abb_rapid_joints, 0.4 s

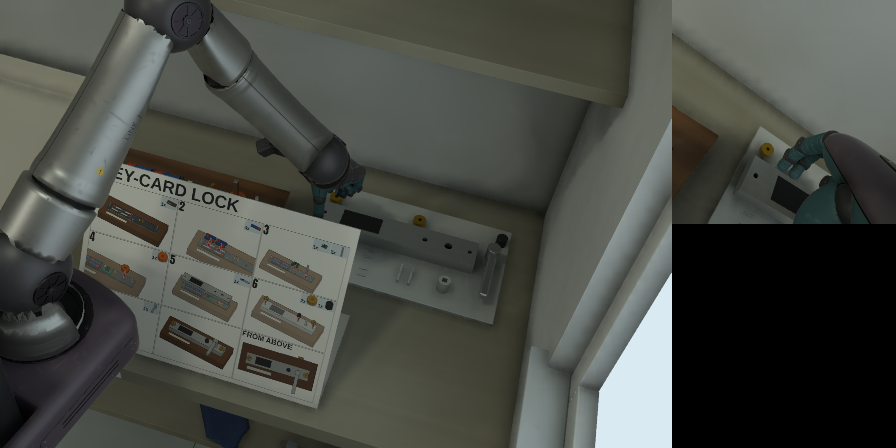R joints 12 46 -19 100 -89 -31 69, 573 -166 908, 0 0 -100, 99 14 0, 66, tips 15 6 124, 24 88 126, 6 87 125, -10 40 66, -22 39 60. Torso joints 738. Base. Camera -358 -563 1938, 63 26 -73, 46 -88 9
MoveAbsJ [11.5,46.4,-19.1,100.2,-88.8,-30.6,69.5], vmax, fine, tool0;
g_MoveTo 66.1;
Set_thumb [15.0,6.4,124.5];
Set_index [23.5,87.6,125.5];
Set_middle [6.1,87.4,125.2];
Set_ring [-10.1,39.9,66.0];
Set_little [-21.6,39.2,59.9];
Set_torso [737.7];
Set_base [0.0,0.0,0.0];

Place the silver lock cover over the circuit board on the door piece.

MoveAbsJ [18.8,61.0,-23.7,75.1,-100.9,-41.5,82.8], vmax, fine, tool0;
g_MoveTo 66.4;
Set_thumb [14.9,5.9,123.9];
Set_index [23.5,88.2,125.3];
Set_middle [6.1,88.0,125.2];
Set_ring [-10.1,39.9,65.8];
Set_little [-21.4,38.5,59.5];
